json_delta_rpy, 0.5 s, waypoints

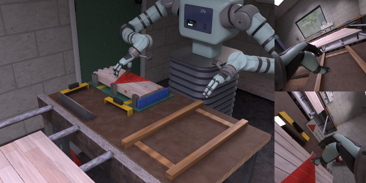R 501 -131 124, 13 -22 -97, 99 -6 15, 47, tips 13 9 104, 18 69 105, 3 69 105. L 429 351 178, 51 -21 -83, -83 -40 -40, 51, tips 13 -8 104, 18 -71 105, 4 -71 105. Base. Camera 1311 952 705, -58 -68 -45, -77 64 1

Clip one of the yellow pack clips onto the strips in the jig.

{"right": {"position": {"x": 0.5, "y": -0.4, "z": -0.4}, "thumb": {"thumb_x": -0.6, "thumb_y": 0.1, "thumb_z": 0.0}}, "left": {"position": {"x": 0.9, "y": -0.4, "z": -0.3}, "grip": 0.62, "thumb": {"thumb_x": -0.2, "thumb_y": 0.1, "thumb_z": 0.0}, "index": {"index_x": 0.0, "index_y": -0.3, "index_z": 0.0}, "middle": {"middle_x": 0.0, "middle_y": -0.3, "middle_z": 0.0}}, "base": {"forward": 8.4, "left": -49.6, "turn_left": 13.8}}
